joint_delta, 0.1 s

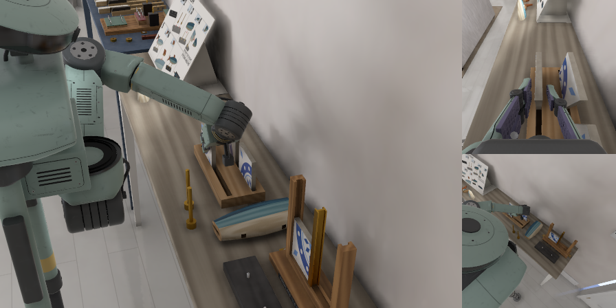R joints -90 113 95 130 112 102 52, 560 339 95, 0 74 -67, 100 0 0, 28. Torso joints 605. Base. Camera 209 -955 916, 25 80 -54, 95 -30 0

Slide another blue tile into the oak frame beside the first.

R455484451462435459576500 B500500500
